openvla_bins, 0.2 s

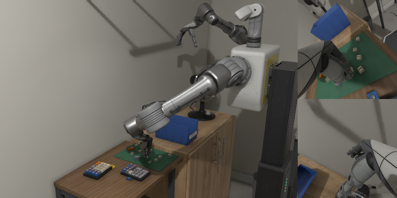R 234 -340 1980, -1 95 30, -80 -19 57, 104, tips 9 -10 133, 25 112 135, 7 113 135, -11 113 131. L -14 301 1716, -1 95 31, -51 26 -82, 3, tips 16 -37 135, 17 -65 136, 7 -48 73, -11 -45 65. Base. Camera 1647, 1 -95 -30

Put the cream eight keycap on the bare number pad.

128 128 128 128 128 128 255 128 128 128 128 128 128 128 128 128 128 128 128 106 134 86 127 131 129 1 128 128 128 128 128 128 128 128 128 128 128 128 128 128 128
